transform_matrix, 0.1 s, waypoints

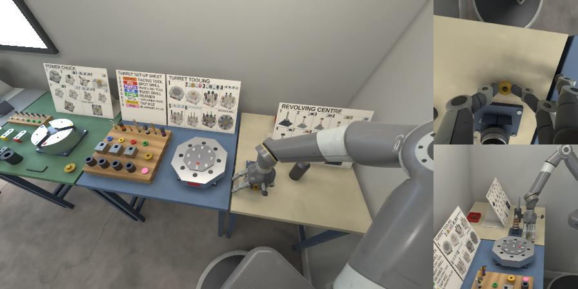R 363 328 876, 0 0 -100, -65 76 0, 23, tips 0 -26 176, 30 105 172, 0 21 178, -30 107 170. Base. Head 46 52. Camera -7 211 1636, 43 44 -79, 72 -70 0
matrix: -0.759 -0.651 0.000 0.363 -0.651 0.759 -0.004 0.328 0.002 -0.003 -1.000 0.876; gripper: 0.023; thumb: 0.000 -0.026 0.176; index: 0.030 0.105 0.172; middle: 0.000 0.021 0.178; ring: -0.030 0.107 0.170
base: 0.000 0.000 0.000
head: 0.801 0.908

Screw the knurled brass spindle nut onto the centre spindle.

matrix: -0.759 -0.651 0.001 0.363 -0.651 0.759 -0.003 0.328 0.001 -0.003 -1.000 0.924; gripper: 0.009; thumb: 0.000 -0.017 0.173; index: 0.030 0.100 0.174; middle: 0.000 0.006 0.172; ring: -0.030 0.097 0.175
head: 0.791 0.908
